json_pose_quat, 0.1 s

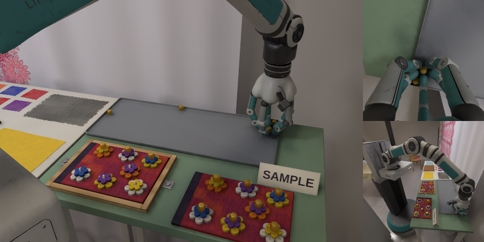R 746 -63 20, 0 0 -100, 27 96 0, 24, tips 0 -19 146, 19 -6 147, 12 16 146, -12 16 147, -19 -6 147. Base. Camera 65 -366 491, 63 56 -53, 65 -76 -3
{"arm": {"position": [0.746, -0.063, 0.020], "rotation": [0.000, 0.138, 0.990, 0.001], "gripper": 0.024, "thumb": [0.000, -0.019, 0.146], "index": [0.019, -0.006, 0.147], "middle": [0.012, 0.016, 0.146], "ring": [-0.012, 0.016, 0.147], "little": [-0.019, -0.006, 0.147]}, "base": [0.000, 0.000, 0.000]}

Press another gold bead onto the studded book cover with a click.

{"arm": {"position": [0.746, -0.063, 0.021], "gripper": 0.017, "thumb": [0.000, -0.015, 0.146], "index": [0.014, -0.004, 0.147], "middle": [0.009, 0.012, 0.146], "ring": [-0.009, 0.012, 0.147], "little": [-0.014, -0.004, 0.147]}}
